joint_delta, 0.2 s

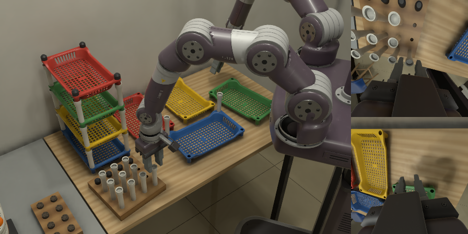R joints 40 54 31 73 51 23 -68, 449 -424 92, 28 16 -95, -29 -92 -25, 25. L joints 5 46 31 81 1 22 -34, 473 222 124, 1 -1 -100, -46 -89 0, 34. Torso joints 828. Base. Camera 92 994 1037, 28 -71 -64, -94 -35 -2

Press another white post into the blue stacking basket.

L500535504477501482499500 B500500500
